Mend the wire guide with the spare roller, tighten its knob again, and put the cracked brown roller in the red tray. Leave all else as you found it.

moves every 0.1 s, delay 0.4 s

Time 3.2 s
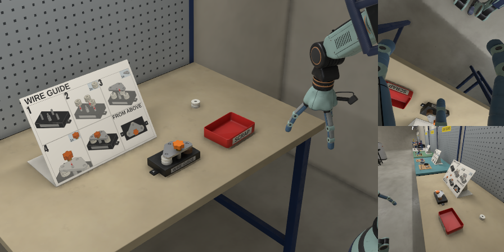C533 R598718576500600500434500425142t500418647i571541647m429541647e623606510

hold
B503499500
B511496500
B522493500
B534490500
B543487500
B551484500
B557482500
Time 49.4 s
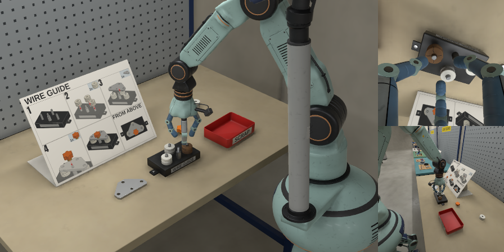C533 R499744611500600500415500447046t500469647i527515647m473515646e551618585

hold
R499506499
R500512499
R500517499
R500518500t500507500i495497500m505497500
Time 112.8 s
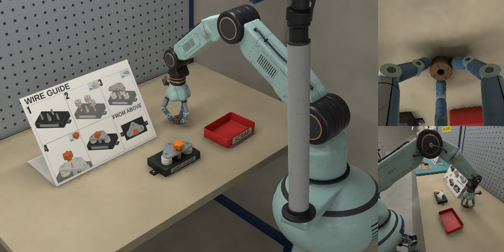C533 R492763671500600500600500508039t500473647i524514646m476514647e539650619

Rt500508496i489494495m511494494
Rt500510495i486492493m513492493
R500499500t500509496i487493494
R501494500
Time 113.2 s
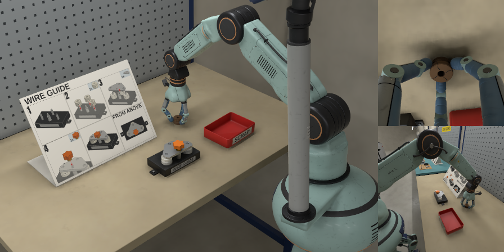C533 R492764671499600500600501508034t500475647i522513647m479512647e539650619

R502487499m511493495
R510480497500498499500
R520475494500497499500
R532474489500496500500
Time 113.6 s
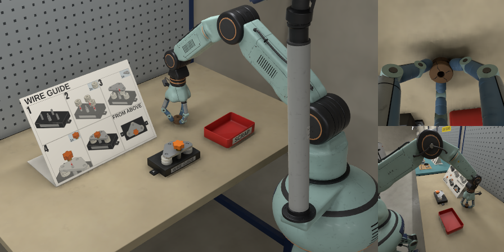C533 R492763671499600500600501508030t500477645i520512645m481511645e539650619

R543476486500495500500
R548481484500495500500
R550485483499494499500
R551489483499494499500
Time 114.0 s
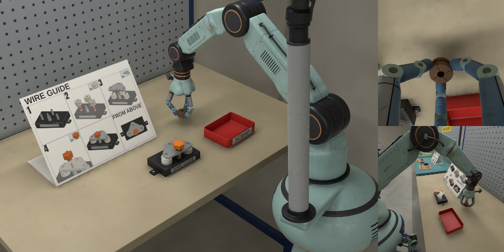C533 R498754669500600500599500511030t500477645i520512645m481511645e543643617

R551492483500495499500
R546498485500496499500
R538504487499496499500
R524511492
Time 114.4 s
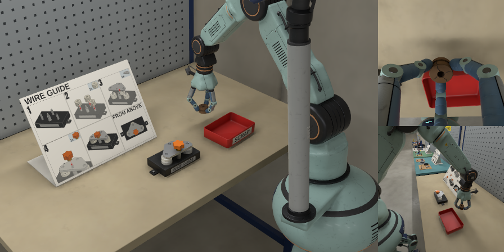C533 R516747663499600501598501518030t500477645i520512645m481511645e555628610

R510513497
R503509499
hold
hold
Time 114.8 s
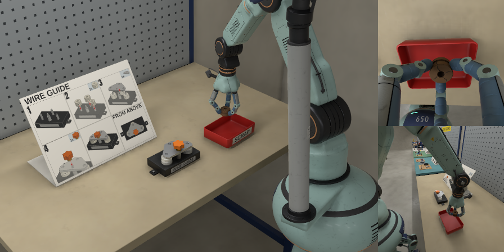C533 R537747656499600500597501525030t500477645i520512645m481511645e565620604

R500500500
R499501500
R498505495
R498511490
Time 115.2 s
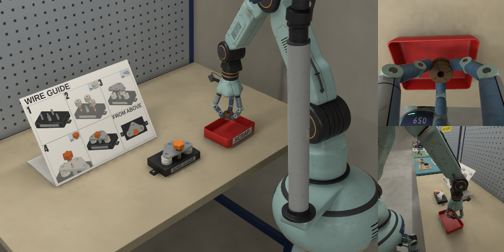C533 R539750655500600500597500526030t500477645i520512645m481511645e565621606

R498519491
R499524495
R500523499
R500519500
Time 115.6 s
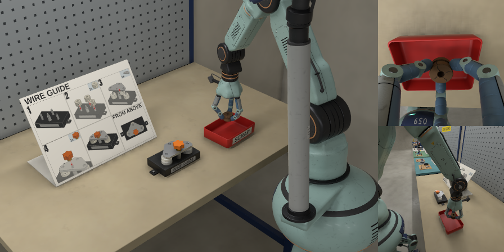C533 R538752654500600500597500526030t500477645i520512645m481511645e564621606

R500513500
R500508500t500506498i491494496m509496497
Rt500502499i497498499m503498499
R500502500t500499500i501501500m499500500
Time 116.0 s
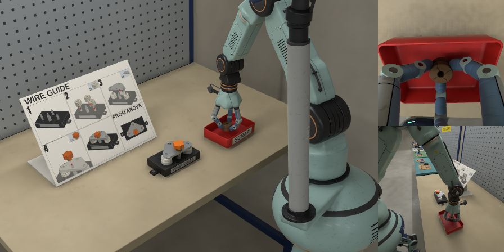C533 R538761652500600500597500526030t500477645i520512645m481511645e561625610

Rt500497500i503502500m497501500
Rt500497500m498502500
hold
Rt500498500i501501500m498501500
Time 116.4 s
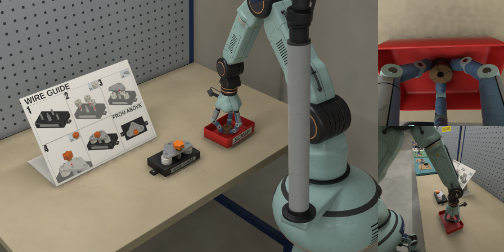C533 R538763652500600500597500526031t500476645i520512645m480511645e560627612

Rt500498501i502501501m497501501
Rt500498501m497502501
Ri502501501
Rt500499500
R500499500
R500492500501500500500
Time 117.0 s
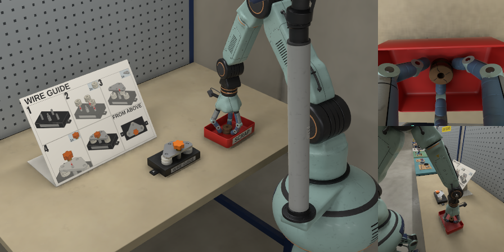C533 R538764652500600500597500526041t500471646i524514646m476514646e559628612

R500482500t500494500i506503500m494503500
R500470499t500482500i516509500m484509500
R501461499
R502453497t500489500
R504449494
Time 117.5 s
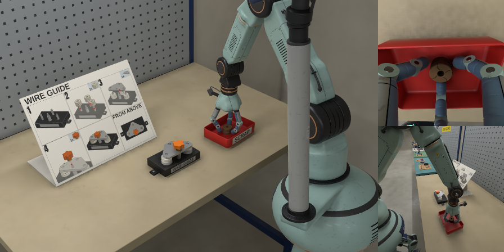C533 R538762652500600500597500526043t500470646i525515646m475515646e560627611

R507449488m498501500
R510450484
R512457482
R511466482
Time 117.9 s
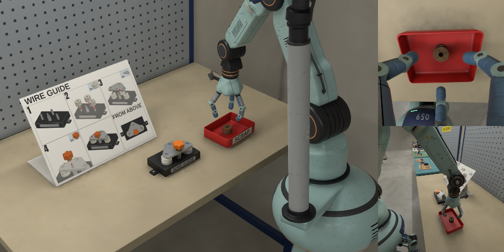C533 R538746651500600501597500526076t500453646i540523646m460523646e566618601

R509478486
R507488490
R503495495
R501499498499500500500
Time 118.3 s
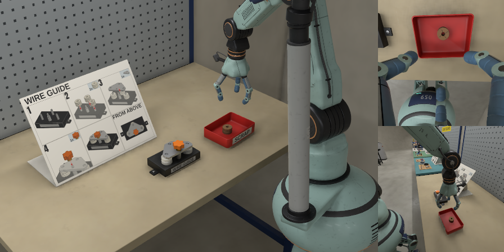C533 R542725645500600501597500526079t500452647i541524646m459524646e576609585

R500500500
hold
hold
hold
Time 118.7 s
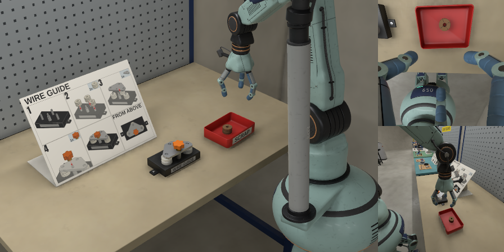C533 R545719640500600501597500526080t500452647i541524646m459524646e580606578

hold
hold
hold
hold
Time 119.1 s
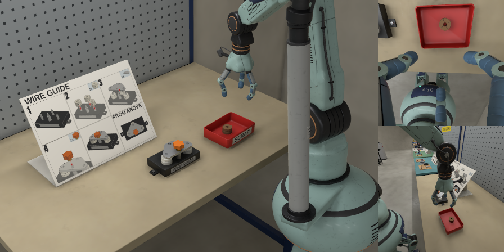C533 R545719640500600500597500526080t500452647i541524646m459524646e580606578

hold
hold
hold
hold
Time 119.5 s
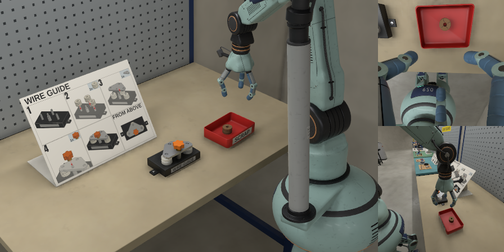C533 R545719640500600500597500526080t500452647i541524646m459524646e580606579

done
